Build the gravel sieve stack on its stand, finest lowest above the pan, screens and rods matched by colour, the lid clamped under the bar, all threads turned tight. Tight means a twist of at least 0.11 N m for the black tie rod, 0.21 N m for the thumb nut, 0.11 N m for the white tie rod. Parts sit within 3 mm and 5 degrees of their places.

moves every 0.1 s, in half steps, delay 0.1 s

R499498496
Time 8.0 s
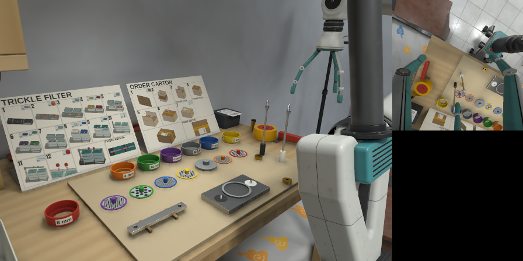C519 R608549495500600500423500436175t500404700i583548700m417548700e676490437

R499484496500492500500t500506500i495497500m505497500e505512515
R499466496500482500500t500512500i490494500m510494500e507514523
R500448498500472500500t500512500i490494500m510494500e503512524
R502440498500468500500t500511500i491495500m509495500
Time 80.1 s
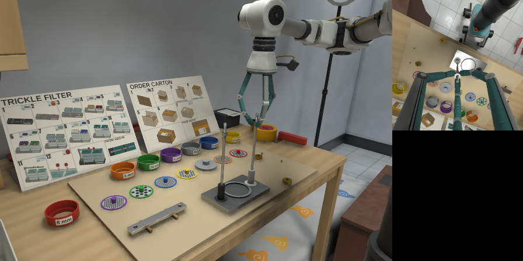C519 R543562449500600500420500440011t500488699i510506699m490506699e618502494

R502498498500474500500t500499500i501500500m499500500
R502498498500432500500t500499499i501501499m499501499
R501498496502394500500t500498499i501501499m498501499
R501498496502372500500t500497500i502501500m498502500
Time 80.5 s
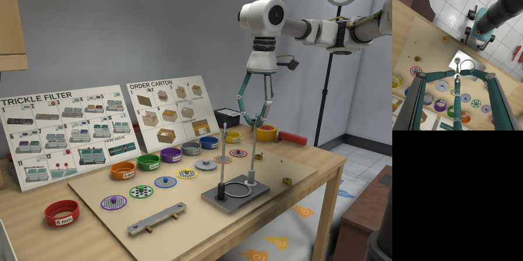C519 R543562449500600500434499425015t500486699i512507699m488507699e618501494

R501498496502362500500t500498500
R500498498500360500500t500498501i502501501m498501501
R500496498500358500500i502501500m498501500e509486502
R502496498500360500500t500498501i502501500
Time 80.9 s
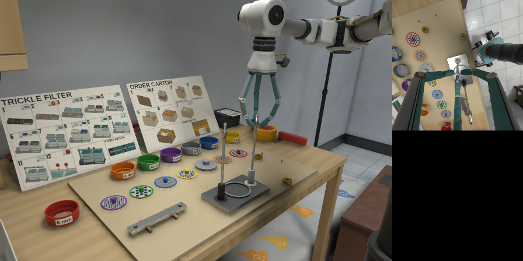C519 R543562449500600500503500400020t500483699i514508699m486508699e618501494

R501498496500360500500
R501498496500360500500
R499498496500358500500
R499498496500358500500
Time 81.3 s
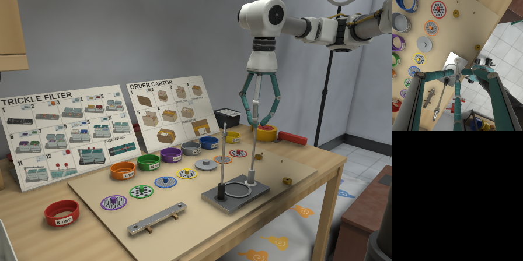C519 R543562449500600500572500430023t500482700i516509699m485509699e618499494

R501498496500358500500e509488502
R501498496500358500500
R502498498500360500500
R502498498500360500500
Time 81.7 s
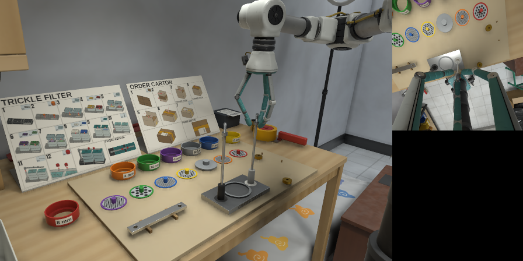C519 R543562449500600500600500502023t500482700i516509699m485509699e618498495

R500498498500360500500
R500498498500358502500
R499498496500358502500
R501498496500358500500e509488502
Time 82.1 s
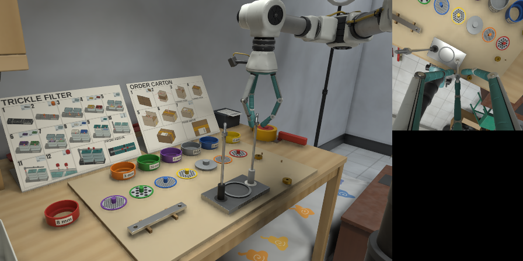C519 R543562449500600500570500571023t500482700i516509699m485509699e618497495

R501496496500360500500
R502496498500360500500
R500496498500360500500
R502498498500358500500
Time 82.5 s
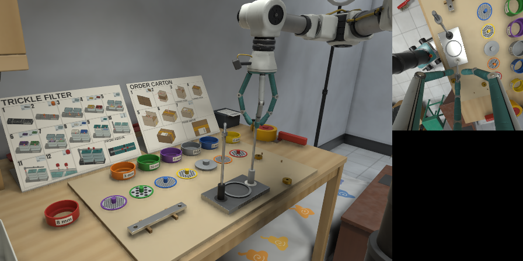C519 R543562449500600500500500600023t500482700i516509699m485509699e618496495

R501498496500358500500
R501498496500358500500
R501498496500360500500
R502498498500360500500e511490502
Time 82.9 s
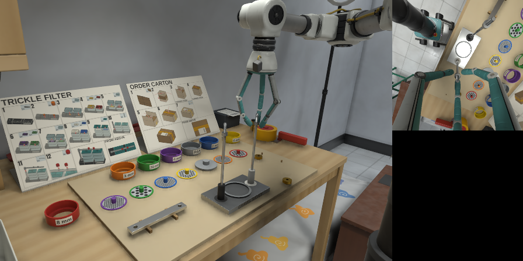C519 R543562449500600500429500571023t500482700i516509699m485509699e618496495

R502498498500360500500t500505500i496498500m503498500
R500498498500358500500
R499498496500382500500t500505500m503498501
Rt500503500i497498500m503498500
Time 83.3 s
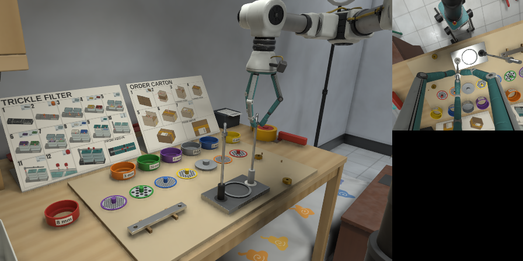C519 R543562449500600500400500501016t500486700i512507699m487507699e618494495

R499498496500490500500t500504499i497498499m503498499
R501498496500556500500t500510496i489494496m511494495
R501498496502602500500t500516494i482490492m518490492
R501498496502628500500t500516493i481489491m519489491e506496501
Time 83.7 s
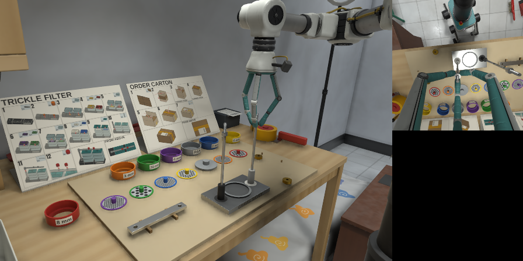C519 R543562449500600500400500497012t500488699i511506699m489507699e618494495

R499496496500638500500t500515494m517488492
R500496498500640500500i481491492
R500496498500642500500i480492492m516487492
R500496498500642500500
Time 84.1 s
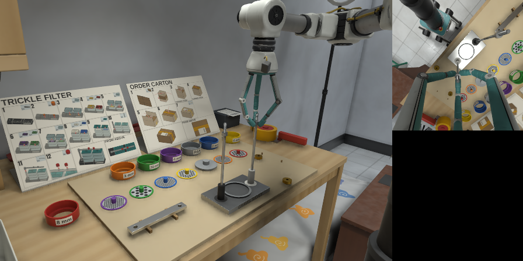C519 R543562449500600500425500566010t500489698i511505698m490507698e618495495

R499496496500642500500
R502496498500640500500
R502496498502640500500
R502496498502640500500
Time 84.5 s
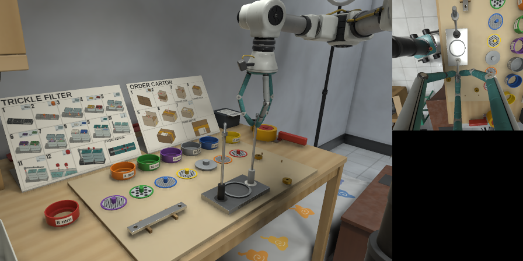C519 R543562449500600499493501600010t500489698i510505698m490507698e618496495

R501496496502642500500
R502496498500642500500e510500500
R502496498500642500500
R502496498500642500500
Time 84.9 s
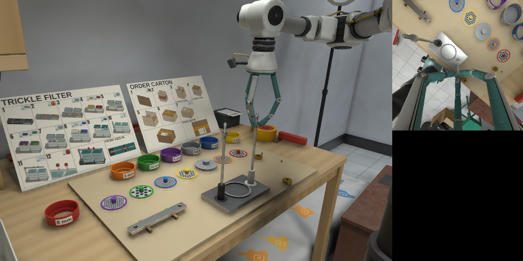C519 R543562449500600500565500576010t500489698i510505698m490507698e618497495

R501496496500640500500
R501496496500640500500t500514495i480492492m516486492
R501496496502640500500
R501496496502642500500
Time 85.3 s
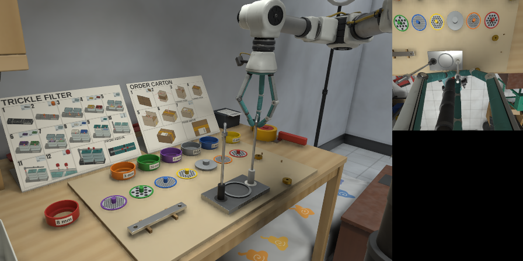C519 R543562449500600499600500509010t500489698i510505698m490506698e618498495

R501496496502642500500e511500502
R501496496500642500500
R501496496500640500500
R501496496500640500500
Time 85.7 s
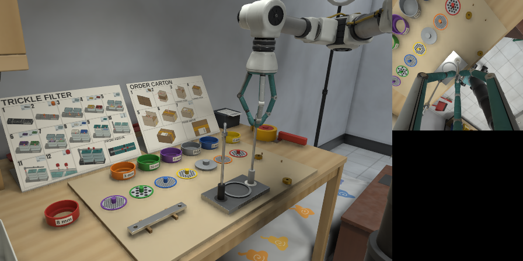C519 R543562449500600500577500436010t500489698i510506698m489506698e618499494

R501496496500642500500
R501496496500642500500
R499496496500642500500
R499496496500640500500e508502500
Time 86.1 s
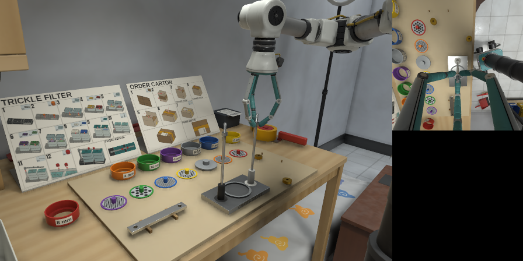C519 R543562449500600500509500400010t500489698i510506698m489506699e618500494

R499496496500640500500
R499496496500642500500
R499496496500618500500
R499496496500578500500
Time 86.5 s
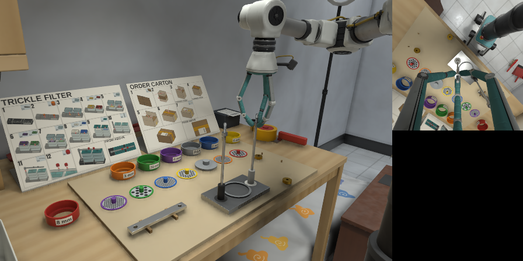C519 R543562449500600500437500422010t500489699i510506698m489506698e618501494

hold
hold
hold
hold
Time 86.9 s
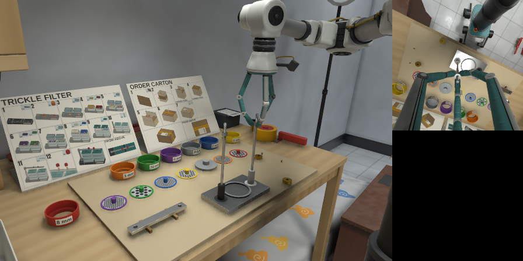C519 R543562449500600500420500440010t500489699i510506698m489506698e618502494

R499496496502498500500t500511496i484494494m512490495
R499496496502488500500t500504499i495498498m504497498
R499496496500452500500t500499500i501500500m499500500
R500496498500412500500t500499500i501501500m499501500
R502496498500380500500t500499500i501501500m499501500
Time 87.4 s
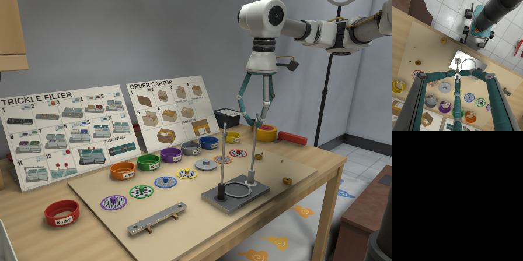C519 R543562449500600500425500434013t500487699i511506699m488506699e618502494

R502498498500366500500t500499500i502501500m498502500e513486503
R501498496500362500500t500498500
R501498496500360500500
R501498496500358500500t500498500i501501500
